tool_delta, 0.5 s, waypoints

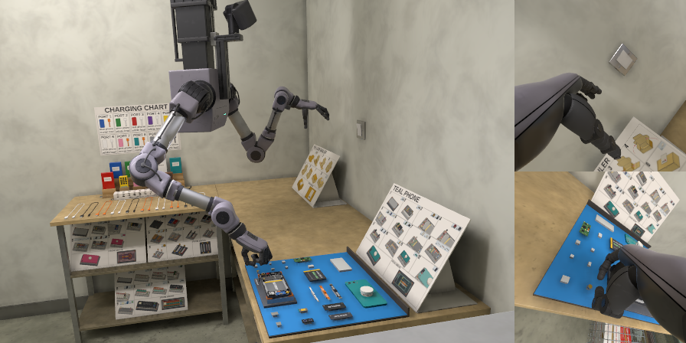R -29 627 1290, 0 100 0, 100 0 -6, 4, tips 16 33 108, 22 60 109, 5 43 74, -11 40 66, -27 38 60. L 288 221 2047, 38 91 18, -92 35 18, 96, tips 15 12 123, 26 -105 124, 5 -106 125, -16 -106 122, -40 -102 103. Base. Camera 665, -1 22 98, 100 5 0

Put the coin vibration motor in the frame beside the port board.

R504501525499501501499t500500500i500500500m500500500r500500500l500500500 L500500500t500500500i500500500m500500500 B500500500
